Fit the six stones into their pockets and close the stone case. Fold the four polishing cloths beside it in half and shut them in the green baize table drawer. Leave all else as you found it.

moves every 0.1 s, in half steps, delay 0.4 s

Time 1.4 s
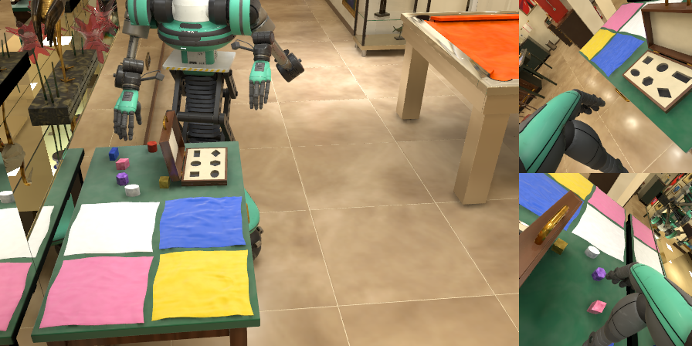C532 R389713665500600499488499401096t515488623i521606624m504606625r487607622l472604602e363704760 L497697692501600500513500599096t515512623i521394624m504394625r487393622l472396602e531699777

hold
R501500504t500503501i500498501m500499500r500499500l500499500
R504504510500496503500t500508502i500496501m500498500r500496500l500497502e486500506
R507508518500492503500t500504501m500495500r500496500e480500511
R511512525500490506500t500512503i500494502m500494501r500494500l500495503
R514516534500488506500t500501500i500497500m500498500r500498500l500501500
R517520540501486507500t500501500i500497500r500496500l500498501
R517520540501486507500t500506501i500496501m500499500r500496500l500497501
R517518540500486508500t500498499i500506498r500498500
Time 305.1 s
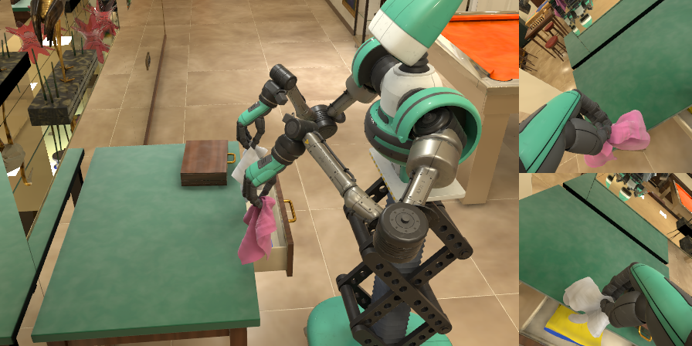C532 R496688587509599494401508490000t513550620i518559626m503556625r488551621l472553609e551696644 L502688522508599508599491509000t515450619i518439626m504442623r487446621l472443610e570662453

hold
hold
hold
hold
hold
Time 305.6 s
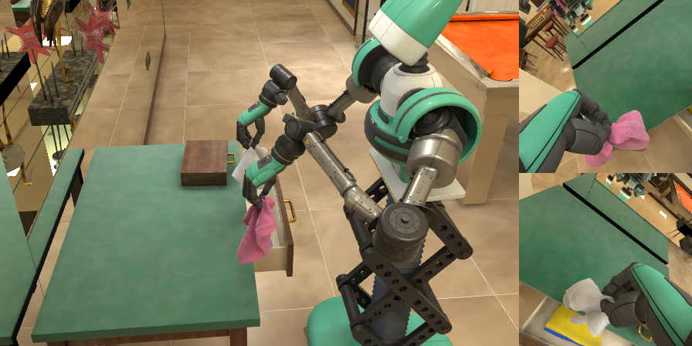C532 R496688587509599494401508490000t513550620i518559626m503556625r488551621l472553609e551696644 L502688522508599508599491509000t515450619i518439626m504442623r487446621l472443610e570662453

hold
hold
hold
hold
hold
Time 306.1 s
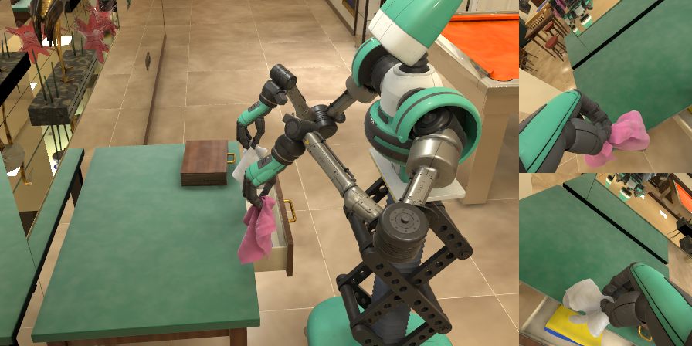C532 R496688587509599494401508490000t513550620i518559626m503556625r488551621l472553609e551696644 L502688522508599508599491509000t515450619i518439626m504442623r487446621l472443610e570662453

hold
hold
hold
hold
hold
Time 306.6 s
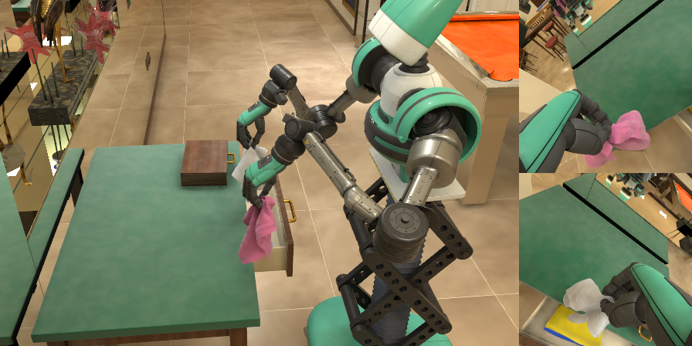C532 R496688587509599494401508490000t513550620i518559626m503556625r488551621l472553609e551696644 L502688522508599508599491509000t515450619i518439626m504442623r487446621l472443610e570662453

hold
L506508500
L511518500
L520534497
L525546497
L530554496
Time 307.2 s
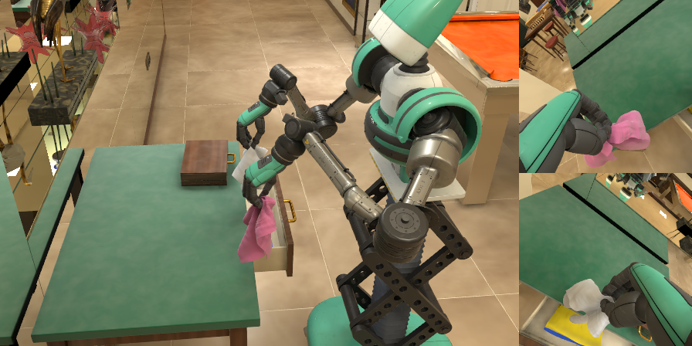C532 R496688587509599494401508490000t513550620i518559626m503556625r488551621l472553609e551696644 L502688522508599508599491509000t515450619i518439626m504442623r487446621l472443610e570662453

L531558497
L523564497501498499500
L511566497
L499568496500500497500
L487566496
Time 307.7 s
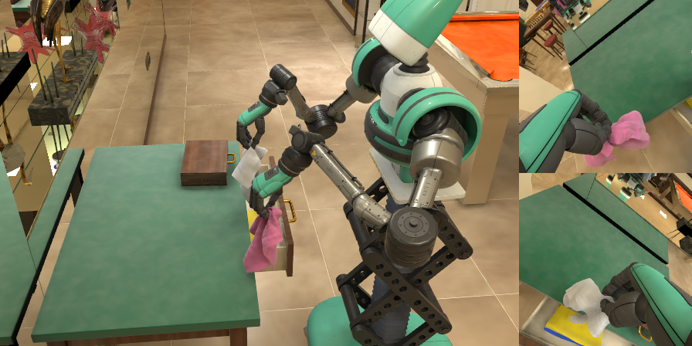C532 R496688587509599494401508490000t513550620i518559626m503556625r488551621l472553609e551696644 L507698521508599507599492509000t515450619i518439626m504442623r487446621l472443610e576663450

L473562496500500497500
L463554495i502523490
L450546493501500499500
L443538492500500497500
L441534492500500497500t502479488l500501500e466514523
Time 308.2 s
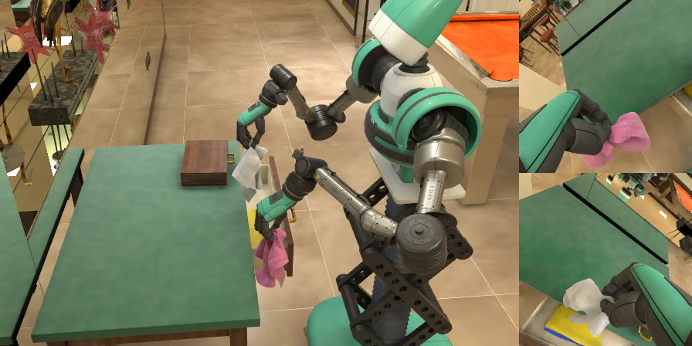C532 R496688587509599494401508490000t513550620i518559626m503556625r488551621l472553609e551696644 L508716520510599508599490509000t515450619i518439626m504442623r487446621l472443610e580668451

L439532493
L438532492501500499500
L436530493500500497500i497524490r500501500
L436526493
L435522495499500499500
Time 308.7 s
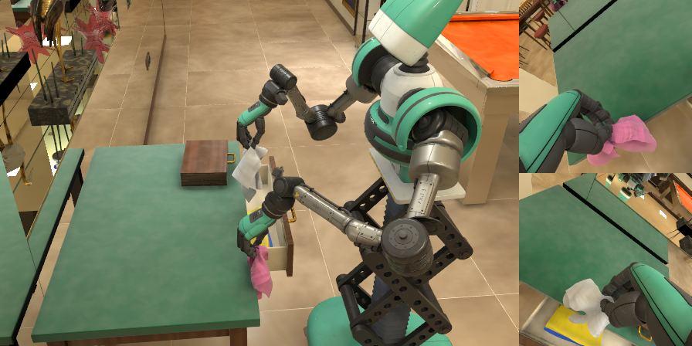C532 R496688587509599494401508490000t513550620i518559626m503556625r488551621l472553609e551696644 L496727518513599508599487509000t518450620i522439626m505443623r487446621l472444610e575673455

L433522493
L436522493501500499500
L446518495
L456514496500500500500
L472510497
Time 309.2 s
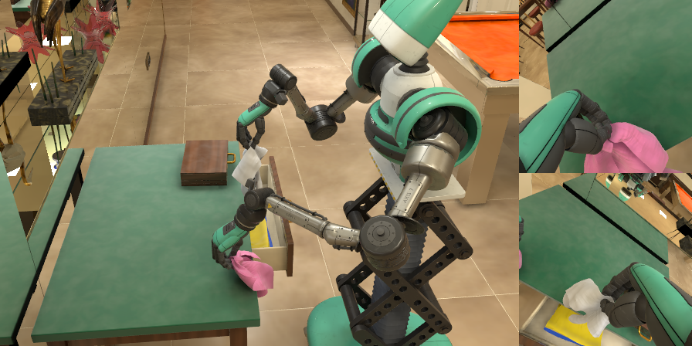C532 R496688587509599494401508490000t513550620i518559626m503556625r488551621l472553609e551696644 L478735516516598508598484509000t517449619i517438626m504443623r487447621l472444610e563677466

L482506499
hold
hold
hold
hold
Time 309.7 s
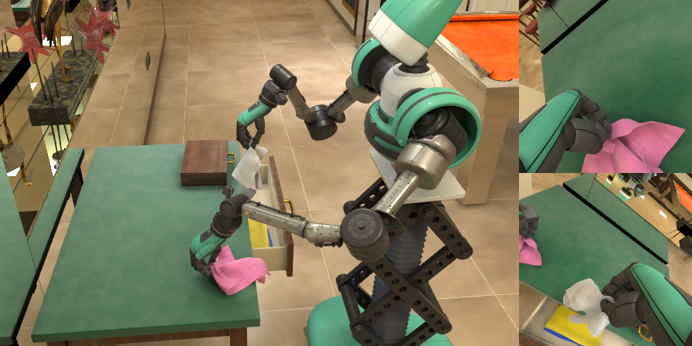C532 R496688587509599494401508490000t513550620i518559626m503556625r488551621l472553609e551696644 L467739515517598509598482508000t517449619i517438626m504443623r487447621l472444610e557678472

hold
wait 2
L500502500t502481490i503524491
L500504500t501492496i503517494m500502500r500497501l500497500
L500504500t497512503i501503498m500495502r500491501l499491500
L500502500t495517505i497502499m500497503r500494500l500494500
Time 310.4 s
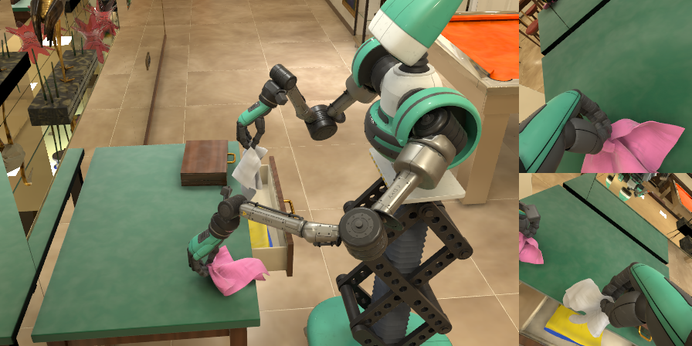C532 R496688587509599494401508490000t513550620i518559626m503556625r488551621l472553609e551696644 L466739515516598509598483509000t517449619i517438626m504443623r487447621l472444610e557678472

L500498500t497525505i498496498m500491502r500491500l501493500
L500492500t498513503i499497500m500497501r500498500l501498500
L497482500t500510501i499493500m500493500r500494500l500493500
L496472499t500501500i500498501m500498500r500498500l500497500
L499462501500502506500t500505500i500494500m500494500r500493500l500493500
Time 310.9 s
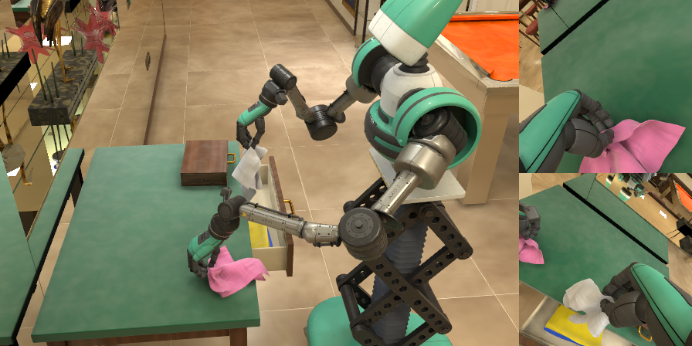C532 R496688587509599494401508490000t513550620i518559626m503556625r488551621l472553609e551696644 L466740515517598509598483509011t515465624i521439625m504439626r487439622l472437610e557678473

L503454503499504513500t500501500i500499500m500499500r500498500l500499500e508484477
L507450504497508520500t500506500i500494500m500494500r500494500l500494500
L510450504494510523500t500506500i500494500m500494500r500494500l500494499
L510468504496506516500
L504488501499502507500
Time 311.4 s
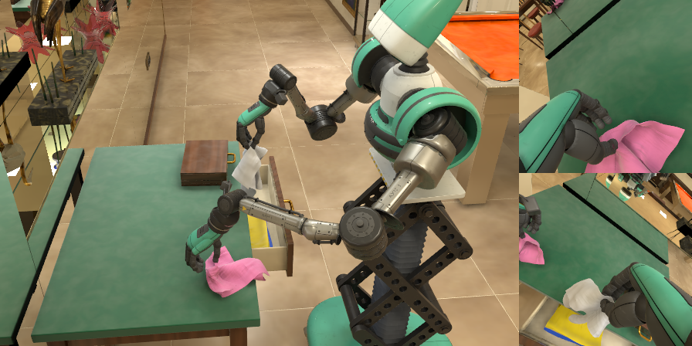C532 R496688587509599494401508490000t513550620i518559626m503556625r488551621l472553609e551696644 L465734515514599508599485508027t515474625i521432626m504432626r487432622l473430610e557677471

L500500500l500499500
L500500500
hold
R500498500500496500500 L507496501501502504500
R497498500500494500500 L514492506501504510500t500502500i500498500m500499500r500499500l500499500
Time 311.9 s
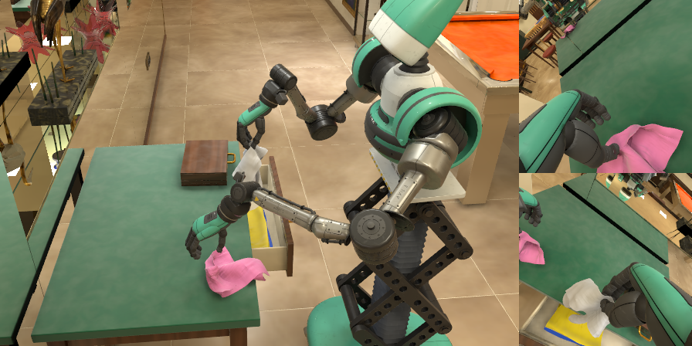C532 R496688587509599494401508490000t513550620i518559626m503556625r488551621l472553609e551696644 L467726516501600505600499503039t515480625i521426625m504426626r487425622l472423609e561674466

R496498499500488500500 L526486511503508517500
R494500497500484500500e494490520 L533480515503512523500m500498500r500498500l500499500
R493500499500480500500e492480534 L538478518503512528500t501502500i500499500l500498500
R492498500500478500500e490476535 L543478520503514531500i500499500m500498500r500498500
R492498500500478500500 L544478521504514533500t500502500i500498500l500498500
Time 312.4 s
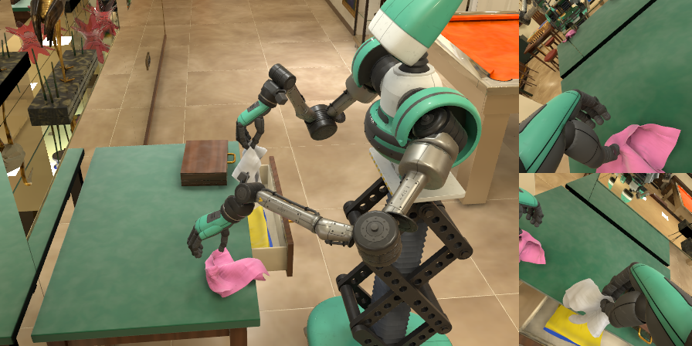C532 R495687587509599494401508487000t513550620i518559626m503556625r488551621l472553609e551696644 L468725517497600506600503501041t514481625i521425625m504425626r487425622l472423609e563675464

R493500499500478500500 L544478521504514533500m500498500r500498500l500498500
R492498497499478501500 L543476520504514533500t500502500i500498500l500498500
R490498499499478501500 L541476518503514531500r500498500
R492498500500478500500 L543480520504514530500t500502500i500498500m500498500r500498500l500498500
R492500500500478500500 L543482522506514531500t500502500
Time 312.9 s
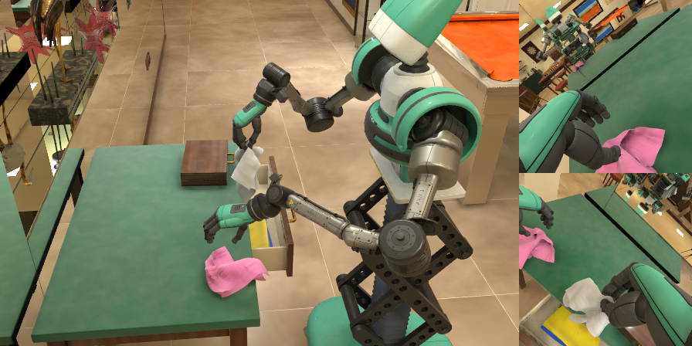C532 R493688587510599497406509467000t513550620i518559626m503557625r488551621l472553609e549692650 L478718522469594511594532489046t515484625i521423625m504423626r487422622l472420609e578674455

R492500500499478499500 L544488529509516531500i500498500r500498500e549512495
R492500497499478499500 L544496535510516530500t500502500m500499500l500499500
R490498499500478500500 L543504542513516530500
R492498500501478501500 L543506545513514530500i500499500m500499500l500499500
R494498500500480500500 L540508542513512527500
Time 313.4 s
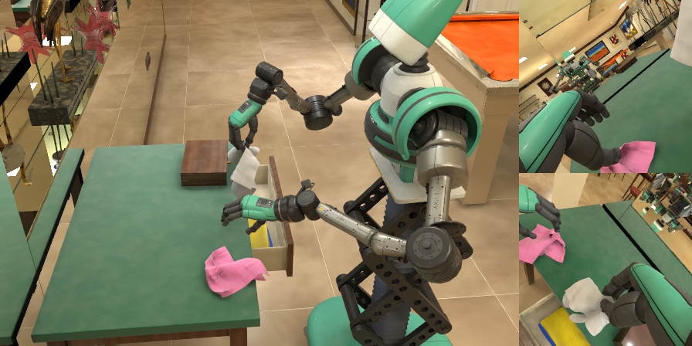C532 R491688587511599498413509451000t513550620i518559626m503557625r488551621l472553609e548691651 L487713527448583519581555480051t515486625i521420625m504420626r487420622l472418609e589675452

R496500499499482501500 L536504541513512524500
R494500500499482501500t506523487 L530510532510510521500t500501500i500499500m500499500r500499500l500499500e570560566
R494500500500484500500 L527514527507508518500e526520522
R494500500500486500500 L526510528507510518500
R494500497500486500500 L527504532510512521500
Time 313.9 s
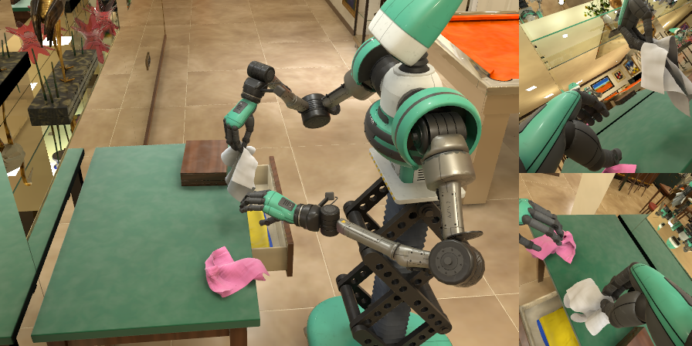C532 R489687586511599500425509434000t513550620i518559626m503557625r488551621l472553609e546689651 L499713540432563536560577478054t515487625i521419625m504419626r487419622l472416609e609690462

R494500497500482500500 L533506538513514524500
R493500499500480500500 L541506544513514527500t500501500i500499500m500499500r501499500
R494498500500478500500 L544508546513516530500
R494498500500478500500 L541508546514516528500r500499500
R493500499500482500500 L533508541511514523500
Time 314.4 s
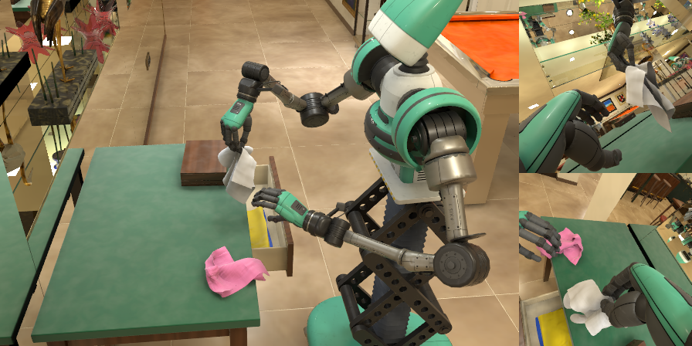C532 R487687586511599502436509424000t513550620i518559626m503557625r488551621l472553609e545688651 L506715549425547547543588479055t515488625i521418625m504418626r487418622l472415609e608691462

R496500499500486500500 L526506531509510517500l501499500e472510511
R497498500500490500500 L517504520506508511500e473502504
L509502511503504508500e479498502
R500500500 L506500506
L501500501
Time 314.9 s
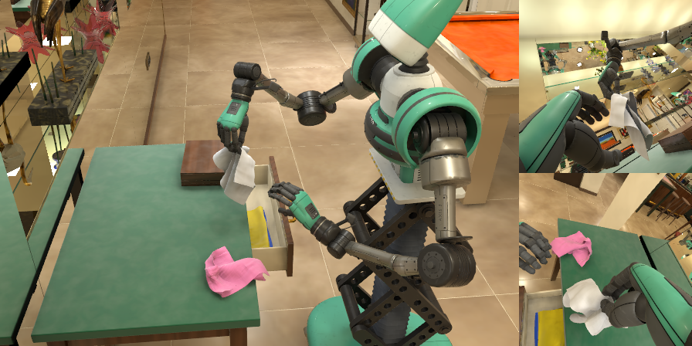C532 R486688586511599504449509415000t513549620i518559626m503557625r488551621l472553609e543687650 L515716559424526559521597485057t515489625i521417625m504418626r487417622l472415609e602694465

hold
hold
hold
hold
hold
hold
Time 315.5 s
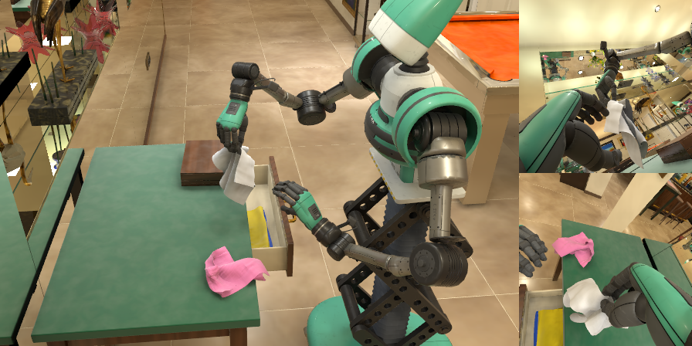C532 R486687586510599504452509413000t513549620i518559626m503557625r488551621l472553609e542686650 L517716561424521562516598486057t515489625i521417625m504417626r487417622l473414609e598694466

R497494497 L497498494500500494500
R497490494500504500500 L493496490497500489500
R494482492500508500500 L489494483494500480500
R493476487500512500500 L484492476491500475500m500501500l500501500
R491470486500514500500 L483490472491500469500i500501500
R490468484500516500500 L480488469490500468500r500501500
R490468484500516500500 L480490469489500466500t500499500
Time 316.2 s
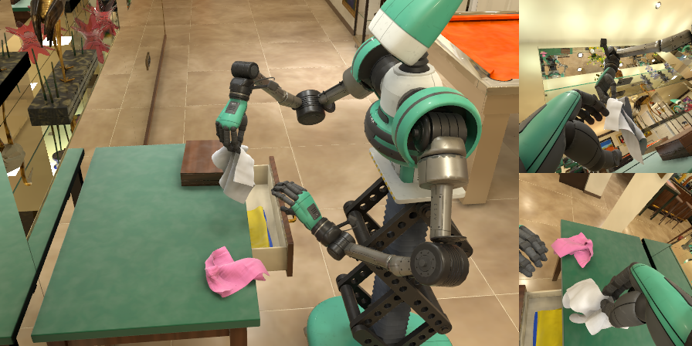C532 R485686586511599504450509414000t513549620i518559626m503557625r488551621l472553609e541685649 L516716560425526561521597485057t515489625i521417625m504417626r487417622l473414609e599692463

R490468484500516500500 L479490468489500466500t501500500
R490468484499516501500e480478494 L479492470490500468500t500499500
R490470484499514501500e479470504 L479490470490500468500i500501500r500501500l500501500
R491472486500514500500e482474502 L483490475491500469500t500496500i500502500m500502500
R494474486500514500500 L484488479493502470500t500499500i500501500m500500499
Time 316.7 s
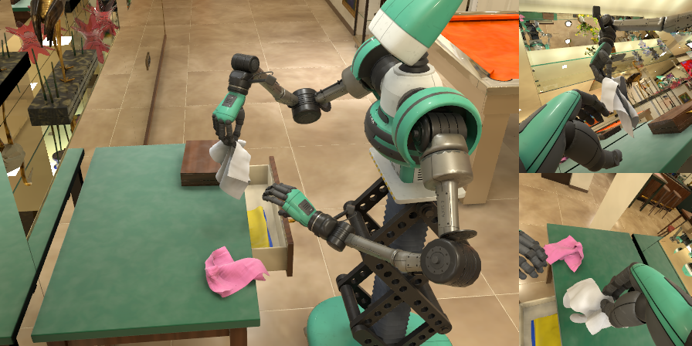C532 R483679582511599503439509421000t513549620i518559626m503557625r488551621l472553609e536682645 L511715552437551558548585477056t515489625i521418625m504418626r487418622l473415609e602683456

R494478483500514500500 L481492476491502472500m500500499
R494480480500514500500 L479494470490500468500
R496480479500514500500 L477494469490498465500m500501500r500501500l500501500e446422475
R497480477499516501500 L476494468490498465500e455430483
R497478477499516501500 L476492468494500466500
